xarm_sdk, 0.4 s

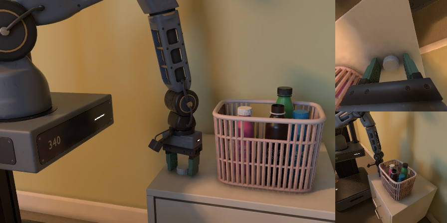R 339 268 16, 0 0 -100, -96 27 0, 56. Camera 572 -538 408, -31 91 -27, 95 31 -4
arm.set_servo_cartesian([339.2, 268.4, 15.6, 179.9, -0.1, -105.4])
arm.set_gripper_position(506)

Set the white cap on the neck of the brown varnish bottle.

arm.set_servo_cartesian([339.4, 268.4, 15.4, 180.0, -0.1, -105.4])
arm.set_gripper_position(145)
